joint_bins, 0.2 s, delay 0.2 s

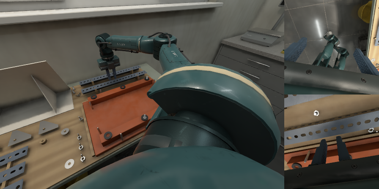R joints 90 62 -93 70 -89 88 37, 512 -470 97, -1 0 -100, -49 -87 1, 23. L joints 167 85 -131 125 -64 115 -98, 278 366 289, 1 0 -100, 62 -78 1, 110. Torso joints 417. Base. Head -60 43. Camera 71 -72 480, 37 -63 -68, -87 -50 0

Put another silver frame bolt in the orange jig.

122 113 129 102 129 123 118 53 128 128 128 128 128 128 128 255 128 128 128 128 128 128
